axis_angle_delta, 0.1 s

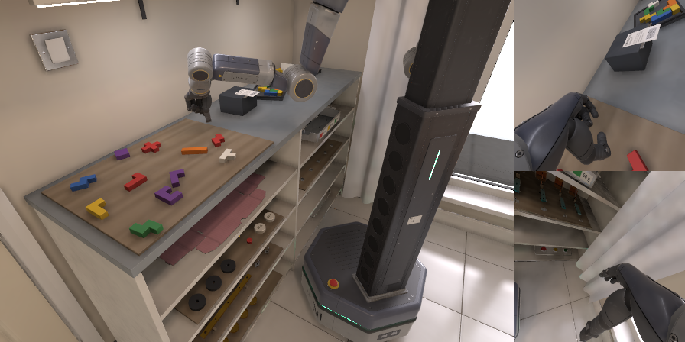R 220 -331 625, -1 0 -100, 100 1 -1, 96, tips 15 -12 123, 21 106 124, 4 106 125, -13 107 122, -28 104 102. L 205 598 930, 1 0 -100, -99 -16 -1, 17, tips 17 -25 106, 17 -70 107, 6 -44 74, -10 -40 66, -21 -39 60. Base. Camera -729 612 1327, 81 -16 -56, -22 -98 -4

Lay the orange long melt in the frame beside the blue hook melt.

right position: 0.0 0.0 0.0; thumb: 0.0 0.0 0.0
left position: -5.0 2.4 -0.5; rotation: 0.03 0.06 -1.00 8.0; gripper: 1.7; thumb: 0.0 0.0 0.0; index: 0.0 0.0 0.0; middle: 0.0 0.0 0.0; ring: 0.0 0.0 0.0; little: 0.0 0.0 0.0
base: 0.0 0.0 0.0
